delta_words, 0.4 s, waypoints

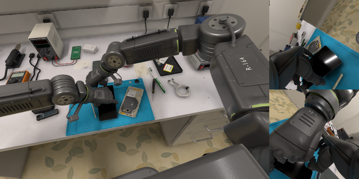R -156 445 339, -2 99 11, -98 0 -19, 9, tips 14 24 90, 15 55 91, 5 37 61, -9 34 53, -18 33 49. L -116 470 285, -5 96 28, -98 0 -19, 49, tips 12 3 104, 12 -79 105, 5 -37 55, -9 -34 49, -18 -34 44. Base. Head -17 52. Camera 498, 0 79 61, 100 0 0

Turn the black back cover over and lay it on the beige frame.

R right 37 up 36 away 8 open 1t500500500m500500501r500500502l500500501 L right 0 close 15t500490501i500509501m500500500r500500500l500500500 B500500500 E499500
